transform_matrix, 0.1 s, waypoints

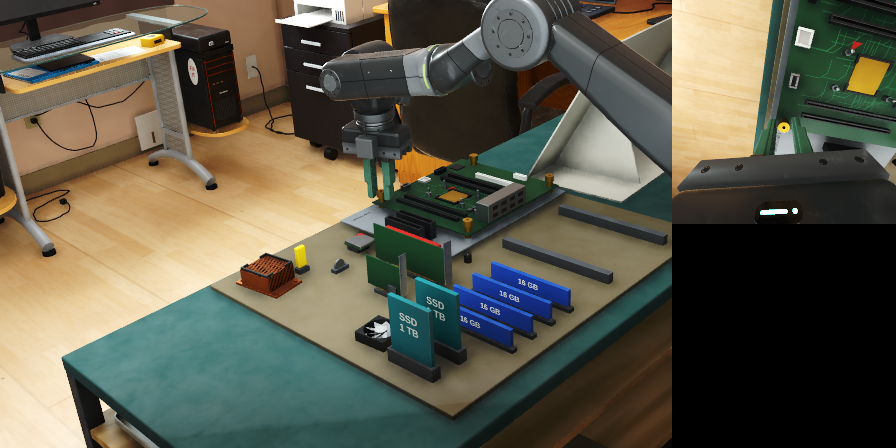R 799 -15 47, 0 0 -100, -96 -28 0, 21. Base. Camera -230 970 670, 69 -58 -43, -68 -73 -10
matrix: 0.276 -0.961 0.000 0.799 -0.961 -0.276 0.001 -0.015 -0.002 0.000 -1.000 0.047; gripper: 0.021
base: 0.000 0.000 0.000

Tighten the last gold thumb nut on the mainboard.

matrix: 0.281 -0.960 -0.002 0.799 -0.960 -0.281 0.002 -0.015 -0.002 0.001 -1.000 0.047; gripper: 0.000
base: 0.000 0.000 0.001
